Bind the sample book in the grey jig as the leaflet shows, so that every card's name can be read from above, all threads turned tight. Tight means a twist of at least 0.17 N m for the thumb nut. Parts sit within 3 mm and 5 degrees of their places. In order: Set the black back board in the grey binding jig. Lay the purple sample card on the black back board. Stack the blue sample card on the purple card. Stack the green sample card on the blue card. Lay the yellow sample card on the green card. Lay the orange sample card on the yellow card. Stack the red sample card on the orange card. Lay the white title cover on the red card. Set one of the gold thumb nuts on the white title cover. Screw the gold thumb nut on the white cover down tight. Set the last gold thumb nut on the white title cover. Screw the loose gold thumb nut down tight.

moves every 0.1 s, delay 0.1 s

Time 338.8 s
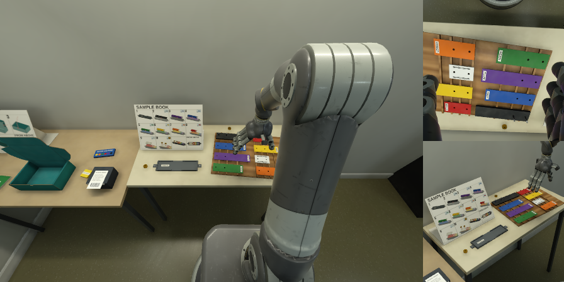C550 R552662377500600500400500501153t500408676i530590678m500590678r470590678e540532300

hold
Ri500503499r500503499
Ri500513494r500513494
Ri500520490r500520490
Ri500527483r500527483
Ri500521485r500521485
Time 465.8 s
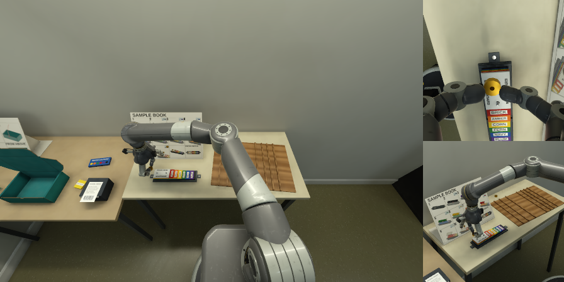C550 R418701371500600498505502600017t500477658i530603673m500518660r470601673e514620353

R509500500500469499500e508512502
R507500500500479499500
R504499500500489500500
R501498501500497500500
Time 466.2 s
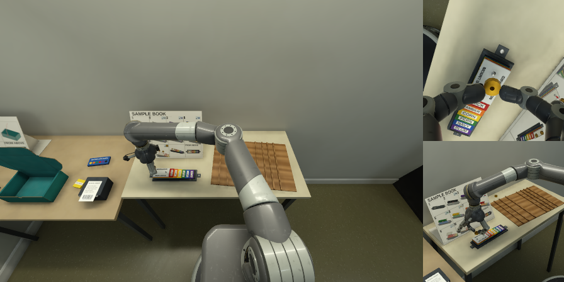C550 R421698371501600498457502590017t500477658i530603673m500518660r470601673e518622354

hold
hold
R501509500
R501517501500500500500
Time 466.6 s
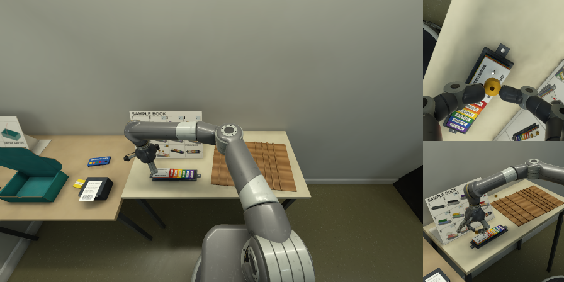C550 R422698371501600498455502589017t500477658i530603673m500518660r470601673e518622354

R501520501
R500517501
R500512500
R501508500
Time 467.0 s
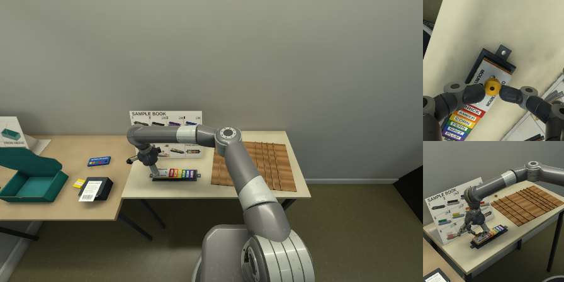C550 R422706372501600498455502589017t500477658i530603673m500518660r470601673e517626354

R501506500
R500505500
R500504500
R500503500
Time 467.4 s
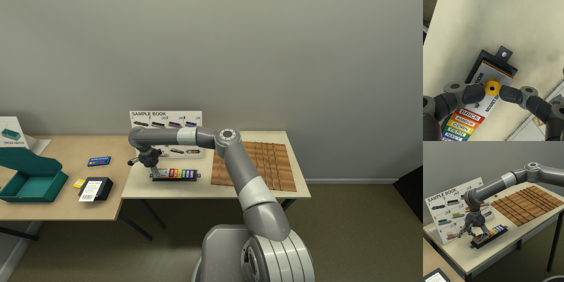C550 R422709372501600498455502589017t500477658i530603673m500518660r470601673e517628354

hold
hold
R500502499500522500500
R500502499500545500500e500486501
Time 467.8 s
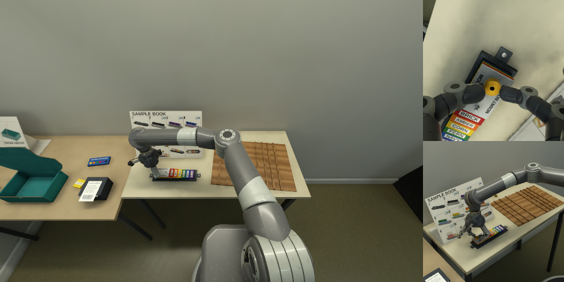C550 R422709372501600498459502591017t500477658i530603673m500518660r470601673e517628354

R500502499500553500500
R500502499500553500500e500484501
R500502499500552500500
R501502499500551500500e500484499
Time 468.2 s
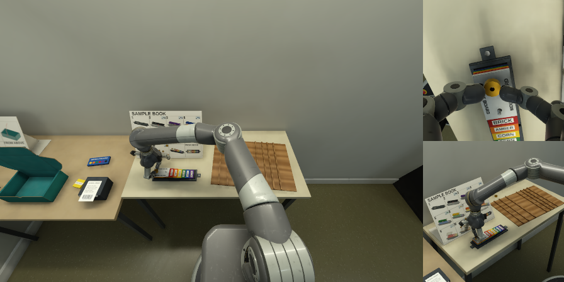C550 R422710372499600498536502593018t500477657i530603673m500518660r470601673e517621354

R501502499500550500500
R500501499500550500500e498483498
R500501499500550500500
R500501499500550500500
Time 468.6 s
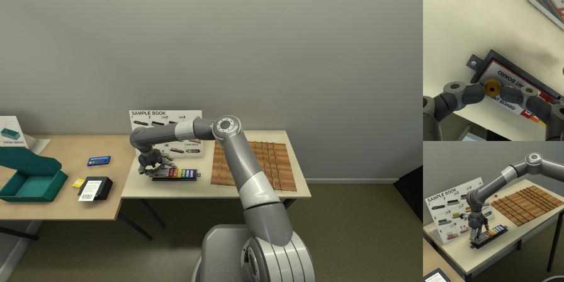C550 R422709372498600500591502541018t500477658i530603673m500518659r470601673e516613353

R500501499500551500500e494482496
R500501499500552501500
R500501499500552501500
R500501499500553500500e488482493
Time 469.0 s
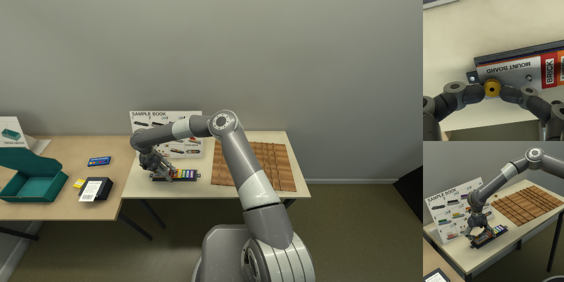C550 R422710371497600501593503465018t500477658i530603673m500518659r470601673e514604352

R499501499500553500500
R499501500499552500500
R500501500499552500500
R500501500500553500500
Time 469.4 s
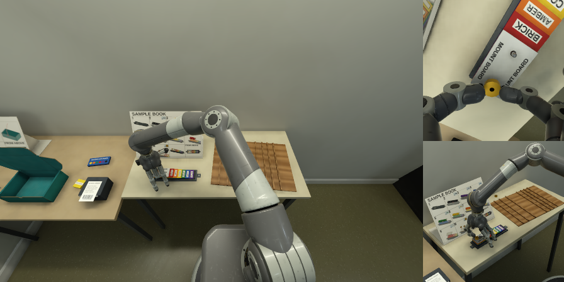C550 R422710371499600502539502408018t500477658i530603673m500518659r470601673e508596348

R500501500500553500500e485486489
R500501500500552499500
R500501500500552499500
R500501500500552500500
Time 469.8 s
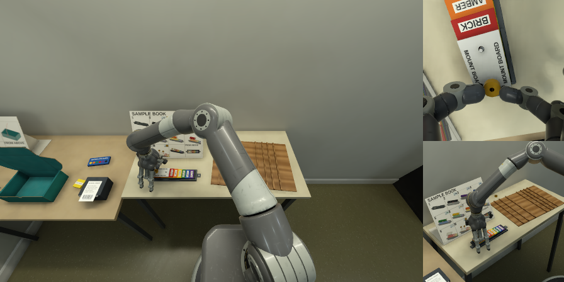C550 R422710371501600502460502409018t500477658i530603673m500518659r470601673e501589343

R500501501500552500500
R500500501500552500500
R500500500500537500500e493496494
R500500500500515500500
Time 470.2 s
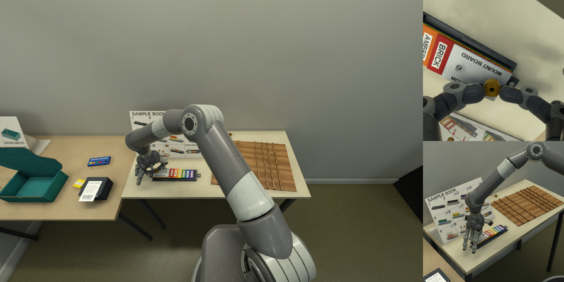C550 R421710371502600501407502463018t500477658i530603673m500517659r470601673e494584337

hold
hold
Rt500502500i500499500m500497499
R501500500500496500500t500501500i500499500m500499500
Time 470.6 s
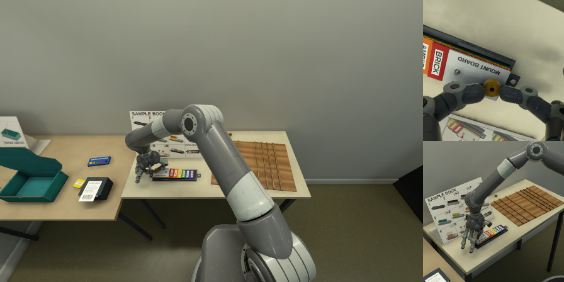C550 R421710371502600501405502469018t500477658i530603673m500517660r470601673e494584337

R501500500500477500500t500499500i500501500m500501500
R501500499500457500500t500497500m500503500
R501500499500448500500
R500500499500448500500t500499500i500507495m500504500r500509495
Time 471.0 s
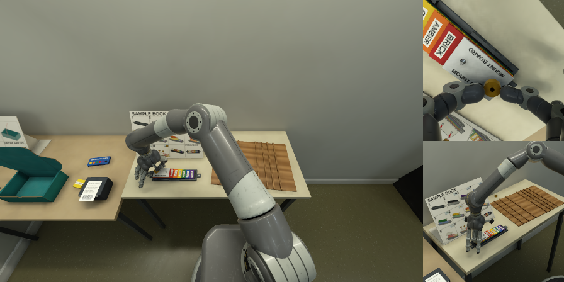C550 R422710371502600502428502431021t500475658i530604673m500519660r470601673e497586339

R500500500500448500500i500511492r500515491
R501500500500447500500i500516488r500518488
R501500500500447500500i500514490r500513490
R501500500500448500500i500510492r500509493e516517512
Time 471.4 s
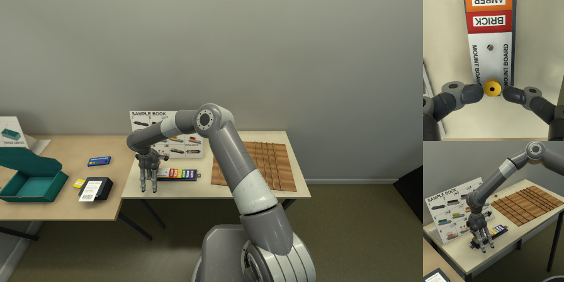C550 R422710371500600502500502400024t500475658i530617663m500522660r470617663e503591344

R501500500500448500500
R501500500500448500500i500502498r500503498
R500500500500448500500
R500500501500447500500i500501499e514521509
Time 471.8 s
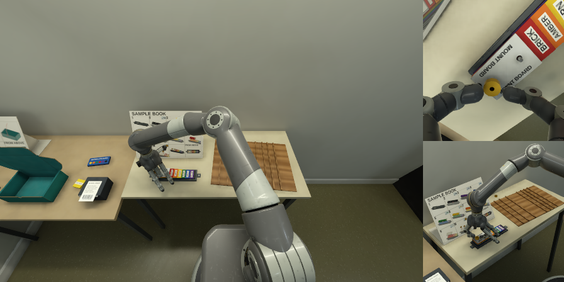C550 R422709371499600502573502431024t500475658i530624658m500522660r470624658e510598349

R501500501500448500500r500502498
R501501501500448500500r500502498
R500500501500449501500e509521506
R500500500500450500500
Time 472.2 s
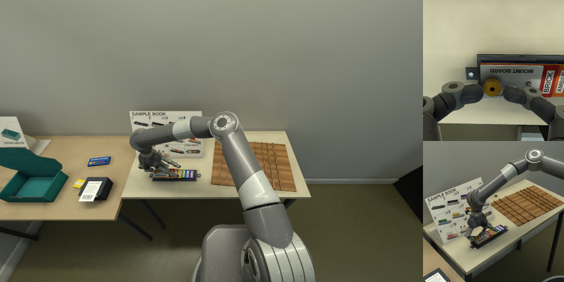C550 R422710371498600500600502505024t500475658i530624657m500522660r470623659e514607352

R500500500500450500500r500503497
R499500500499450500500e504520502
R499500501500450500500
R500501501500450500500e503521502
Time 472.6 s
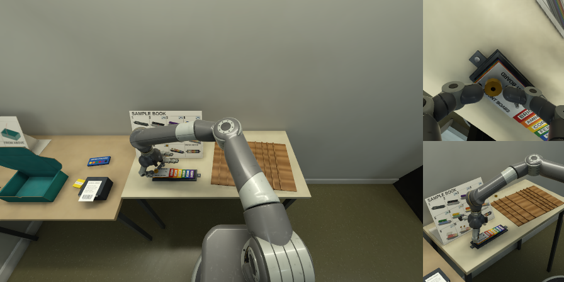C550 R422709371499600498568502573024t500475658i530624657m500522660r470623659e517614354

R500500500500450500500
R500501499500449500500
R499501499500448500500e500519499
R499500500500448500500
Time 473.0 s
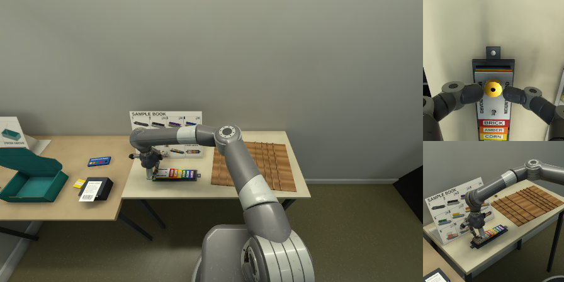C550 R422710371500600498496502600024t500475658i530624657m500522660r470623659e518623354

R500500500500464500500
R500500500501485500500
hold
hold
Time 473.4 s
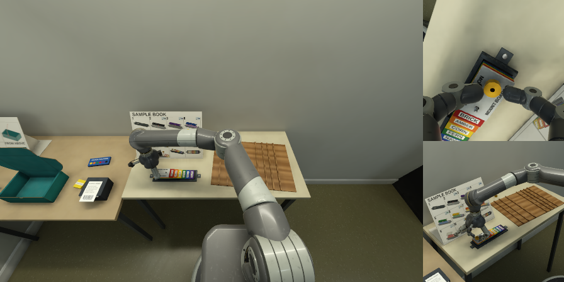C550 R422711371501600499454502589024t500475658i530624657m500522660r470623659e517629354

Rt500502500m500499500r500502498
Rt500505500m500495500
Rt500505500
Rt500504500m500495500
Rt500499500m500499500
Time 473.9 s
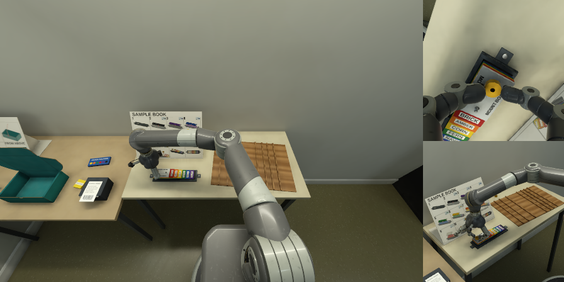C550 R422711371501600499454502589018t500478658i530624657m500519660r470622660e517629354

Rt500500499i500499501m500497499
Rt500502498i500495504m500495497r500499500
Rt500504497i500493506m500493496r500495504
R500500500500501500500i500492506r500493506
R501500500500516500500t500505498i500492506m500492497r500494504
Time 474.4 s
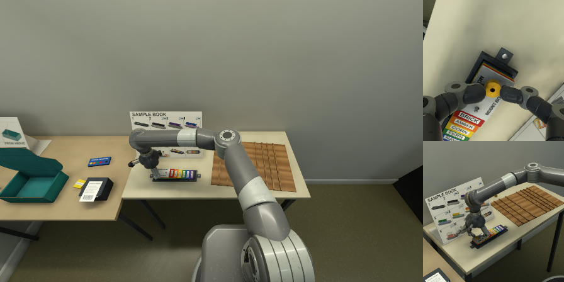C550 R422711372501600499455502589017t500478658i530619661m500518660r470615665e517629354

R501500500500538500500i500492506r500496503
R501501500500549500500i500492505r500496503e500486501
R501501500500551500500i500492505r500494504
R501501500499550500500i500492505r500497502e501486500
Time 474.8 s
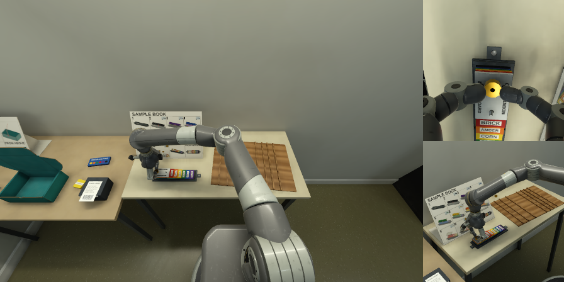C550 R422710372500600498510502599017t500478658i530609668m500518660r470610669e517623354

R501502499500550500500i500492505
R501502499500550500500i500492504r500499500e500483499
R501501499500550500500i500492504r500499500
R501501499500550500500i500494503r500498501e499482498
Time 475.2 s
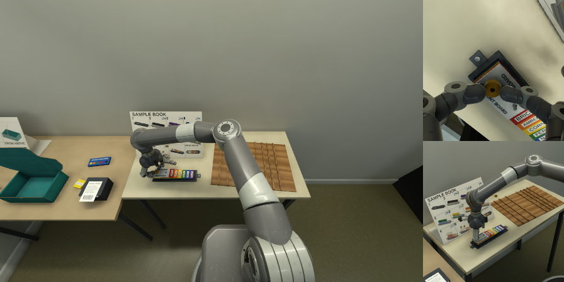C550 R422710372498600499577502564017t500478658i530599674m500518660r470606671e517616354

R501501498500550500500r500495503
R500501498500550500500e494484497
R500501499500550500500
R500501499500550500500
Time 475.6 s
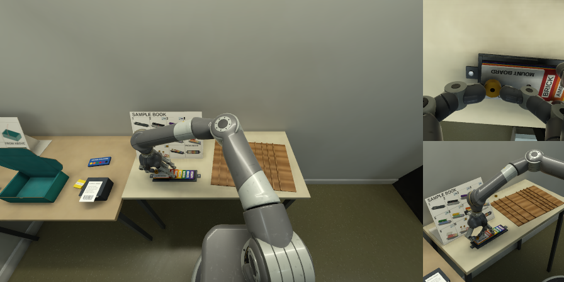C550 R422711371498600500600502492017t500478658i530595676m500518660r470602674e515609353

R500501499500551500500
R499501499500552500500e488481492
R499501499500553500500
R499501499500553500500
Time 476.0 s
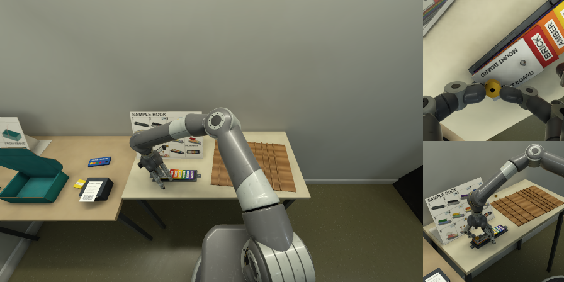C550 R422711371498600502564502424017t500478658i530595676m500518660r470601674e510600350

R499501499500552500500e486486491
R498501500500552500500
R499501500500552500500
R499501500500552500500
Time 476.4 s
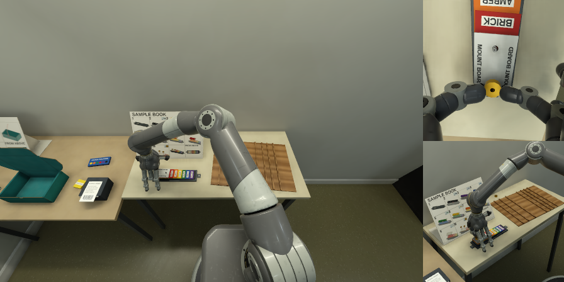C550 R422711371500600502489502401017t500478658i530595676m500518660r470601674e504593345

R499501500500553500500
R499501501500553500500
R499501501500552500500
R499501501500546500500
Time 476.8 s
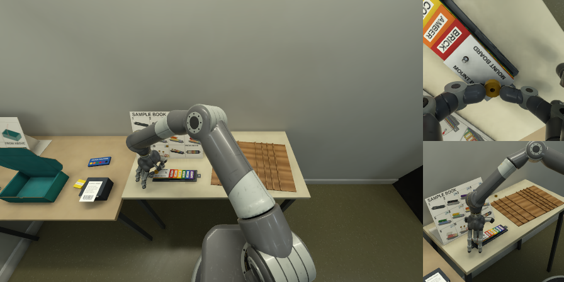C550 R422711371502600502420502440017t500478658i530595676m500518660r470601674e497587340

R500501501500526500500
hold
hold
R500500500m500493497
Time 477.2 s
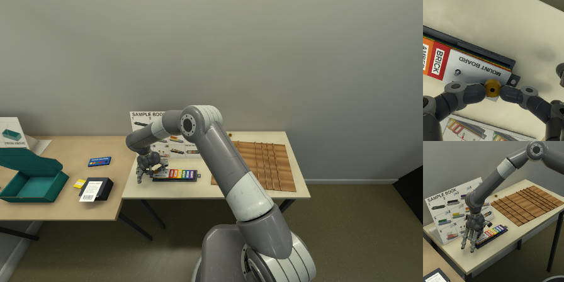C550 R421711371502600501405502469017t500478658i530595676m500518660r470601674e493585337

R500500500500495500500t500502499m500497499e504503504
R500500500500477500500t500499500m500501500
R501500500499457500500t500498500m500502500
R501500499499448500500t500496500m500504500
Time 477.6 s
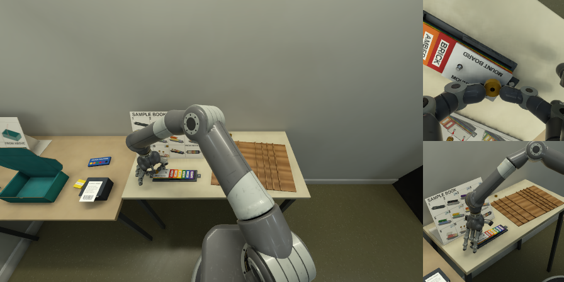C550 R421711371502600502415502447017t500478658i530595676m500518660r470601674e495586338

R501500499500447500500t500497500i500510495m500504500r500508495
R501500499501447500500t500499500i500517491r500513492
R500500500500447500500i500519489r500514491
R501500500500448500500i500516489r500511492
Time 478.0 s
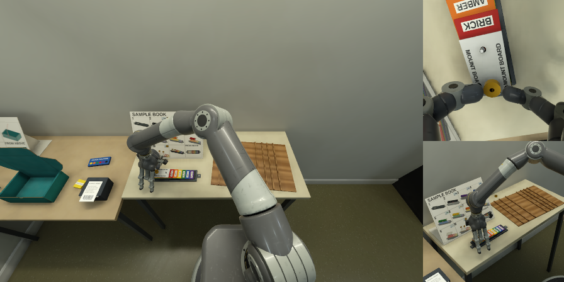C550 R422711371501600502480502402024t500475658i530607670m500522660r470611668e502590343

R501500500500448500500i500512490r500507494e517517512
R501500500500448500500i500509493r500505496
R501500501500448500500i500506495r500505496
R500500500500447500500
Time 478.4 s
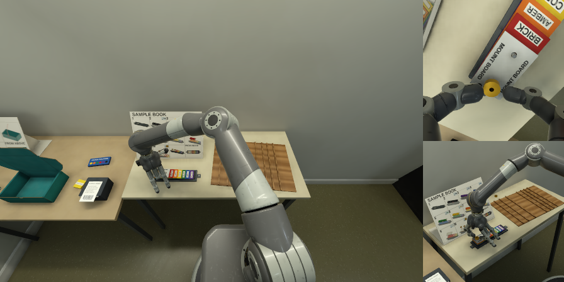C550 R422711371499600502557502418024t500475658i530623658m500522660r470618663e508598348

R500500500500447500500r500505496e514520508
R501500501500448500500r500504496
R501501501500448500500
R500500501500449501500r500504496e509521506
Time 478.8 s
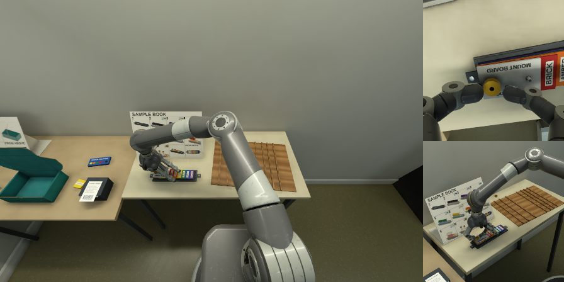C550 R422711371498600501599502485024t500475658i530624657m500522660r470621660e513606352

R500500500499450500500
R500500501500450500500
R499500500500450500500e506520502
R500500500500451500500
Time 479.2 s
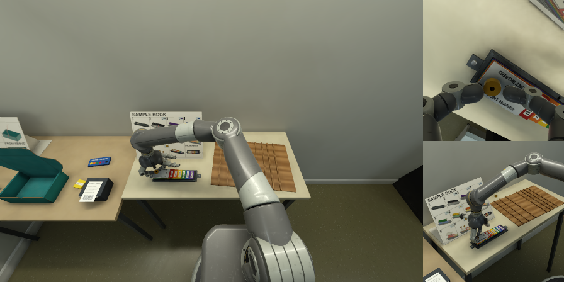C550 R422711371498600499581502559024t500475658i530624657m500522660r470621660e516614353

R500501500500451500500r500505496
R499500501500450500500
R499500500500450500500r500502498e499521500
R499500499500449500500
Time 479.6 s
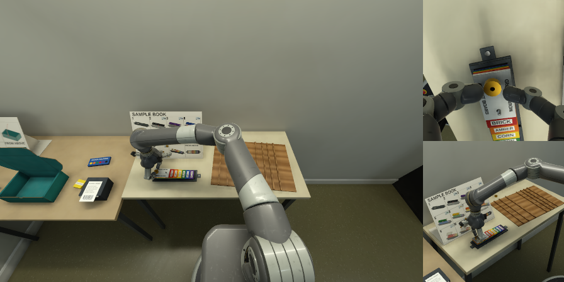C550 R422711372500600498517502599024t500475658i530624657m500522660r470625657e517621354

R500501500500449500500
R500500500500462500500
R500500500500483500500
hold
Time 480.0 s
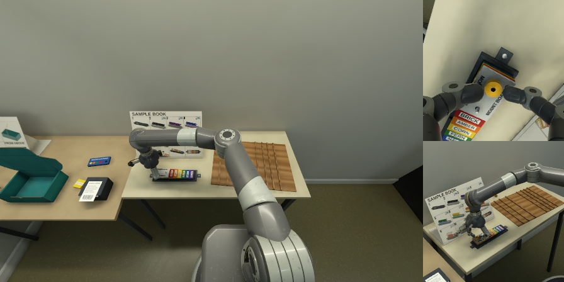C550 R422711371501600498455502589024t500475658i530624657m500522660r470625657e517628354

hold
Rt500501500m500499500
Rt500505500m500495500
hold
Rt500505500m500495500
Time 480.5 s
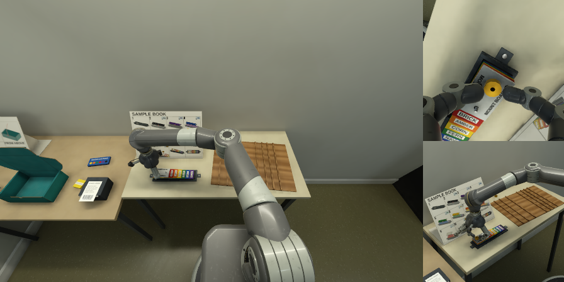C550 R422710372501600498454502589022t500476658i530624657m500521660r470625657e517628354

Rt500499500m500495500
Rt500500499m500498499
Rt500502498i500497503m500495497r500496503
Rt500504497i500493506m500494496r500493506
Ri500493506m500493496r500492506
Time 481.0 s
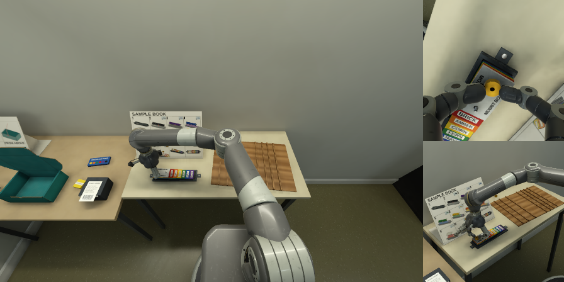C550 R422710372501600498455502589017t500478658i530624658m500518660r470623658e517628354

R500500499500514500500t500505497i500492506m500492496r500492506e500499500
R501501499500536500500i500492506r500492506
R501501500500548500500i500492506r500492505e501488501
R501501500500551500500i500492505r500492505
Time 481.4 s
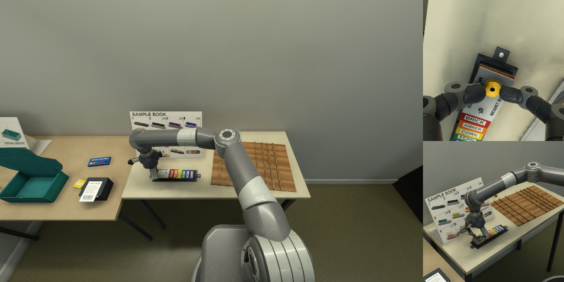C550 R422711371500600498479502598017t500478658i530614665m500518660r470614665e517627354

R501501500500551500500i500492505r500492505
R501501500500550500500t500505498i500493504r500492505e501485500
R501501499500550500500i500493504r500492505
R501501499500550500500r500492504
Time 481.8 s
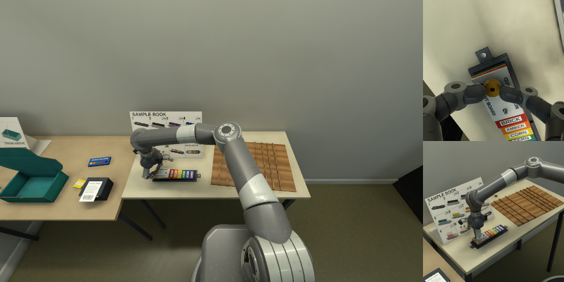C550 R422711372499600499554502584017t500478658i530605672m500518660r470604672e517620354

R501501499500550500500e498482498
R501501499500550500500i500497501
R500501499500550500500r500498501
R500501499500550500500i500497501e493482496
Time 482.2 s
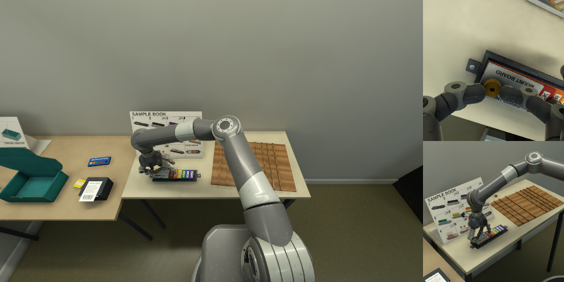C550 R422711371498600500597502523017t500478658i530599675m500518660r470596676e516611353

R500501499500550500500i500496501
R500501499499551500500
R500501499500552500500e490482493
R500501500500552500500
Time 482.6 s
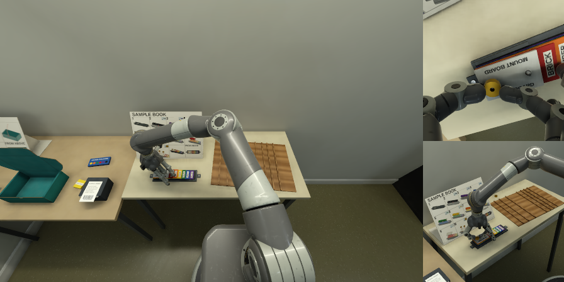C550 R422711371498600501585502448017t500478658i530595676m500517660r470595676e512603351

R500501500500553500500
R499501500500553500500
R499501500500552500500e486486490
R499501500499552500500
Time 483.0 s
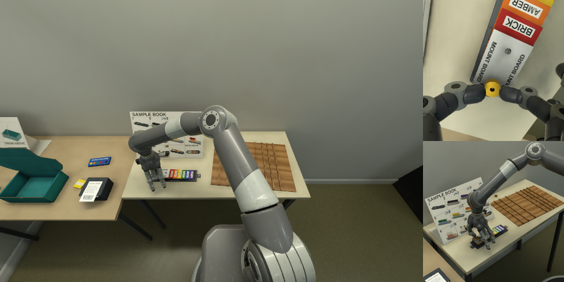C550 R422711371499600503521503402017t500478658i530594676m500518660r470595676e506594347

R499501500499553500500
R499501500500553500500
R500501500500552500500
R500501501500552500500
